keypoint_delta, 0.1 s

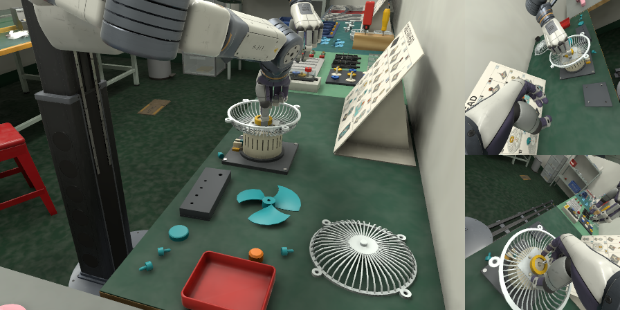R 76 356 840, 0 100 0, 4 0 100, 30, tips 15 16 124, 15 77 125, 6 44 74, -10 40 66, -21 39 59. L 186 268 1076, 0 100 0, -19 0 98, 24, tips 15 -27 124, 24 -66 126, 7 -67 125, -10 -41 66, -21 -39 60. Base. Camera 459, 0 48 88, 100 0 0

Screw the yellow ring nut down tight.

R500501501524499499476499499t500500500i501500500m500500500r500500499l500500500 L500501501500499504501499495t500500500i500500500m500500500r500500500l500500500 B500500500
